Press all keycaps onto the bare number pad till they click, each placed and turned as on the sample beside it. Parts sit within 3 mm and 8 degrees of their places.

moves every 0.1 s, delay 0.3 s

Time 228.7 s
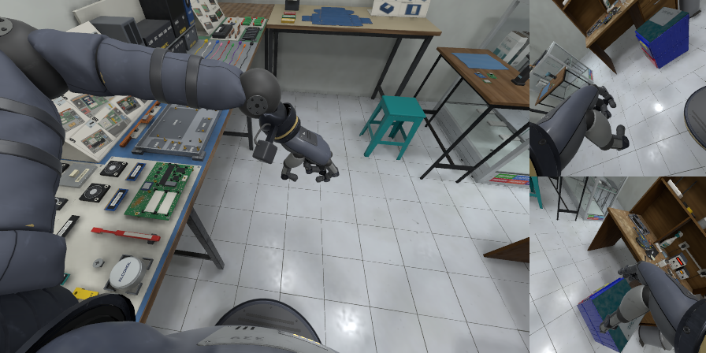C551 R675580220500600500592500538096t515488623i521606624m504606625r487607622l472604602e595547157 L524589322500600500400500508023t517480607i517426608m506457574r490459566l478461559e422527324

B481500516
B472500524
R499499497 B463499532
R500499499 L499499498 B454498539
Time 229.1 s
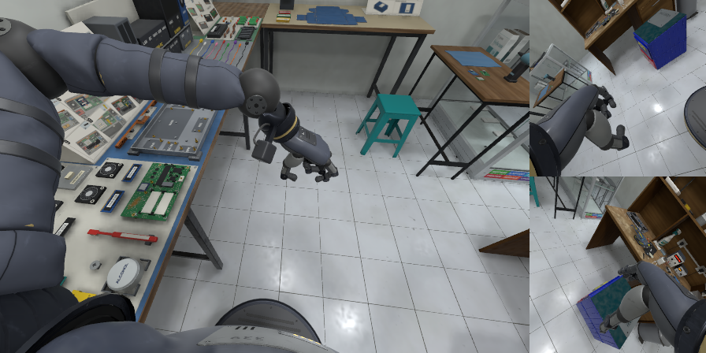C551 R675580220500600500592500538096t515488623i521606624m504606625r487607622l472604602e595547156 L524589322500600500400500508023t517480607i517426608m506457574r490459566l478461559e421527323

L499499499500499500500 B447498544
R500500499 L499499499 B442497546
B437497550
R500500500 B433496552
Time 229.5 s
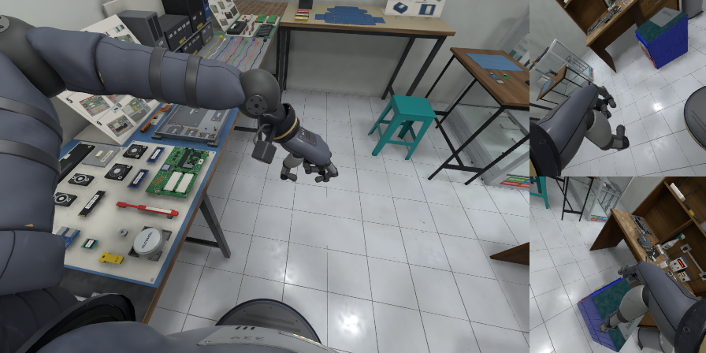C551 R675580221500600500592500538096t515488623i521606624m504606625r487607622l472604602e595547157 L524589322500600500400500508023t517480607i517426608m506457574r490459566l478461559e422526324

B431496553
B430496553
B431496551
B432496549
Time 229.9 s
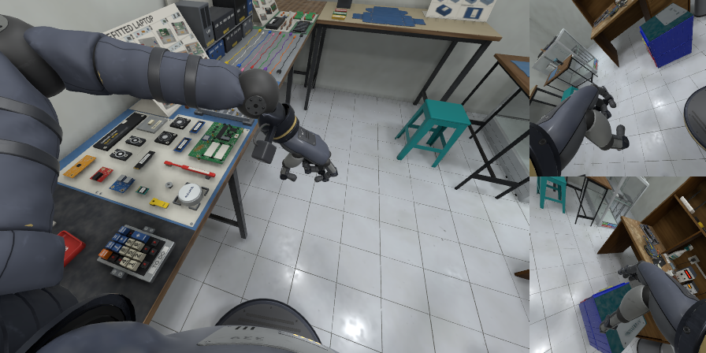C551 R676580221500600500592500538096t515488623i521606624m504606625r487607622l472604602e596546157 L523589322500600500400500507023t517480607i517426608m506457574r490459566l478461559e422526324

B436496546
B440497542
B446497537
B453498532
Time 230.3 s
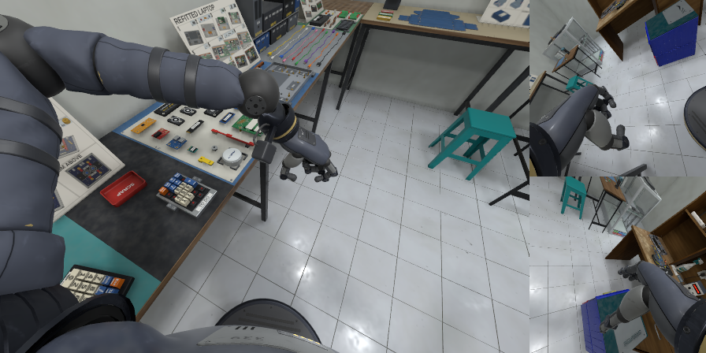C551 R676580221500600500592500538096t515488623i521606624m504606625r487607622l472604602e596546158 L524589322500600500400500507023t517480607i517426608m506457574r490459566l478461559e422526324

B461498527
R500501501 B470498521
B479499514
R500500500 L501501502 B488499506
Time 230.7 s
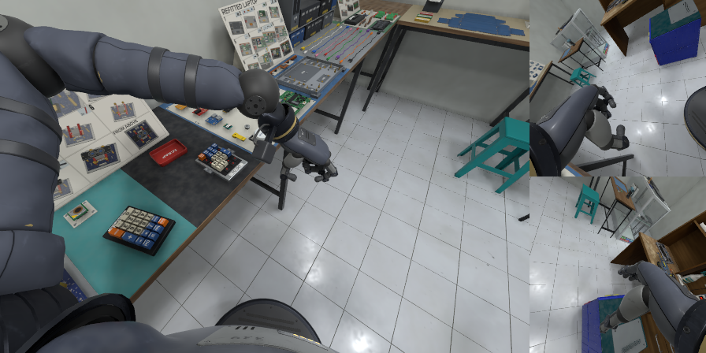C551 R676580221500600500592500538096t515488623i521606624m504606625r487607622l472604602e596546158 L524589322500600500400500507023t517480607i517426608m506457574r490459566l478461559e422526325

hold
R501500501
hold
L500500500
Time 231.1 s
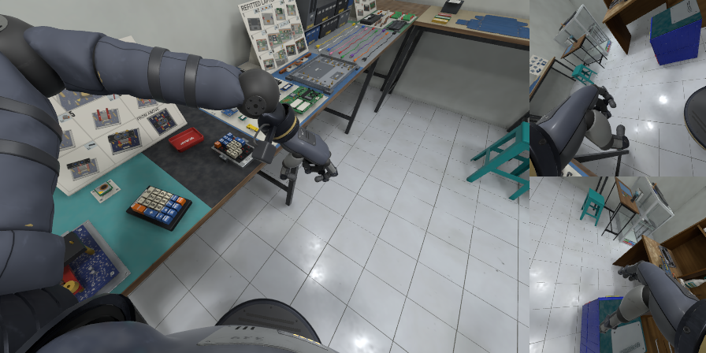C551 R675580221500600500592500538096t515488623i521606624m504606625r487607622l472604602e595547158 L524589322500600500400500507023t517480607i517426608m506457574r490459566l478461559e422526325

hold
hold
hold
hold
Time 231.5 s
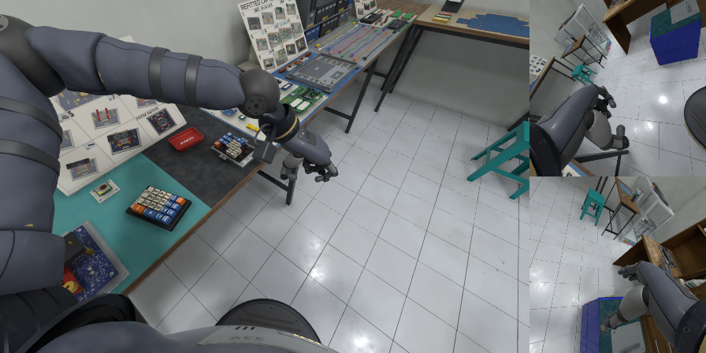C551 R675580221500600500592500538096t515488623i521606624m504606625r487607622l472604602e595546157 L524589322500600500400500507023t517480607i517426608m506457574r490459566l478461559e422526324

L492501500500499500500t500497500i500505500 B500500500
L482501499500497500500
L468502498500494500500i500505500
L457503497500492500500t501497500i501504500e457498480
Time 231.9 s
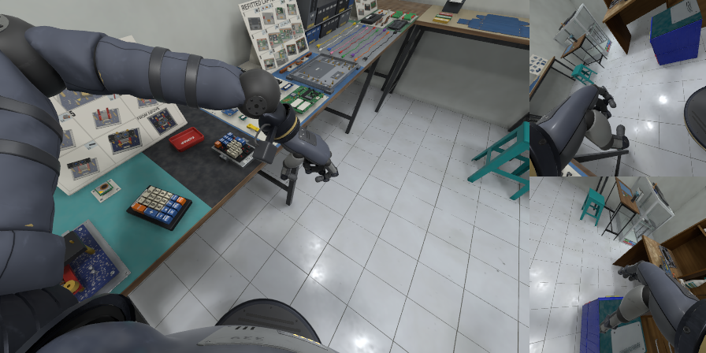C551 R675581221500600500592500538096t515488623i521606624m504606625r487607622l472604602e595546157 L524589322500600500400500507023t517480607i517426608m506457574r490459566l478461559e422526324

L446504496500490500500
L438504496500489500500t500497500i500502500
L435505496500489500500t500500499
L435505496500489501500t500499499i500503499m500500499r500500499l501500499e443519448
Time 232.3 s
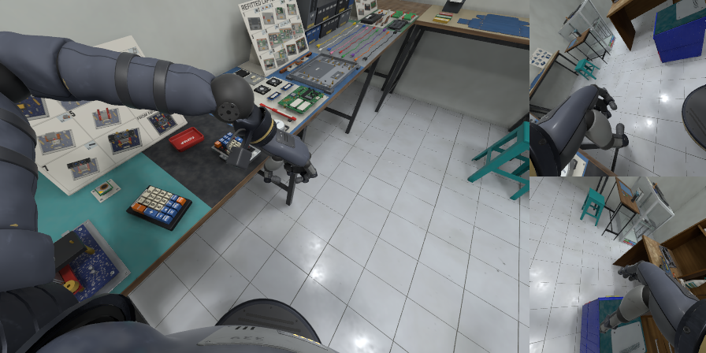C551 R675581221500600500592500538096t515488623i521606624m504606625r487607622l472604602e595546157 L511590322500600500400500499017t517476607i517432608m506457574r490459566l478461559e409526319

L435505496499488501500t500498500i500500499m500500501r500501500l501500500e447523440
L435505496499488501500t500499499i500502499m499500500e452530433
L434505495500488501500t500499500i500499500m500500501r500500501l500500501e462535428
L434505496500489501500i500499501
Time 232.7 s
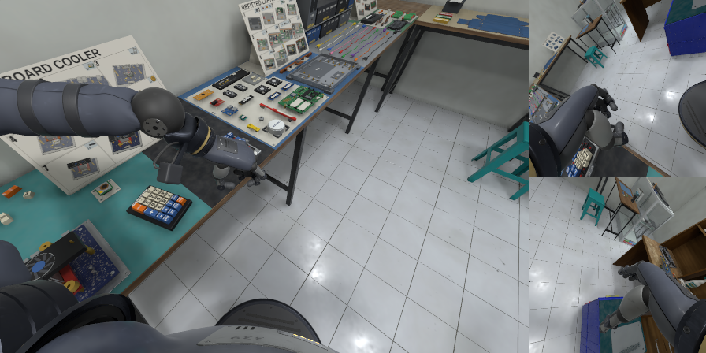C551 R676580221500600500592500538096t515488623i521606624m504606625r487607622l472604602e595546157 L484592320501600500402501483014t517474606i517435608m506457574r490459566l479461559e383533300

L434505496500489501500
L434505497499488501500
L434505497499488501500
L434505496500489501500e506530444
